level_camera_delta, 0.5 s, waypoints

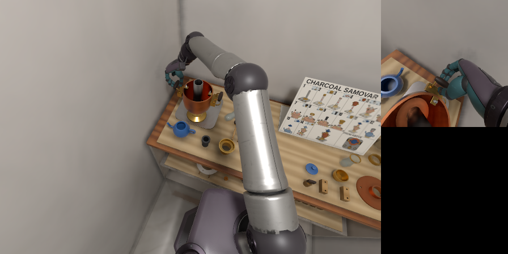R -69 631 622, 11 99 -8, -95 13 29, 23, tips 14 26 125, 23 65 125, 6 64 125, -10 43 56, -22 41 51. Base. Camera 857, 0 86 51, 100 0 0

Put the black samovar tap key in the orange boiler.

R500488500499499499508t500496500i500504500m500506500r500499507l501498506 B500499500
